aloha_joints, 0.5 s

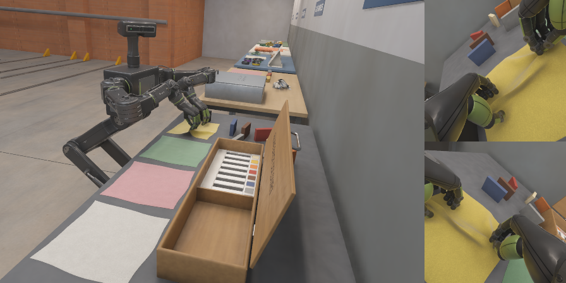R joints 90 46 -81 135 61 -81 76, 395 -86 844, 0 8 -100, 96 27 2, 0, tips 15 53 118, 21 56 125, 3 58 124, -12 50 120, -27 56 110. L joints 92 37 -91 138 52 -90 99, 377 66 815, 3 -7 -100, -100 7 -3, 38, tips 15 -22 124, 21 -76 126, 4 -76 126, -13 -77 122, -28 -78 109. Torso joints 242. Base. Camera 898 -1363 1357, -27 88 -39, 95 32 7
[1.612, 0.646, -1.587, 2.414, 0.916, -1.579, 1.725, 0.40, 0.015, -0.022, 0.124, 0.021, -0.076, 0.126, 0.004, -0.076, 0.126, -0.013, -0.077, 0.122, -0.028, -0.078, 0.109, 1.574, 0.805, -1.422, 2.356, 1.059, -1.420, 1.326, 0.00, 0.015, 0.053, 0.118, 0.021, 0.056, 0.125, 0.003, 0.058, 0.124, -0.012, 0.050, 0.120, -0.027, 0.056, 0.110, 0.242, 0.000, 0.000, 0.000]

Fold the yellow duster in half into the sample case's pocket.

[1.604, 0.645, -1.595, 2.418, 0.909, -1.579, 1.730, 0.31, 0.016, -0.030, 0.123, 0.021, -0.069, 0.125, 0.004, -0.073, 0.125, -0.013, -0.070, 0.122, -0.028, -0.072, 0.109, 1.574, 0.805, -1.422, 2.355, 1.059, -1.420, 1.325, 0.00, 0.019, 0.068, 0.109, 0.020, 0.041, 0.118, 0.004, 0.051, 0.121, -0.012, 0.050, 0.120, -0.027, 0.056, 0.110, 0.241, 0.000, 0.000, 0.000]
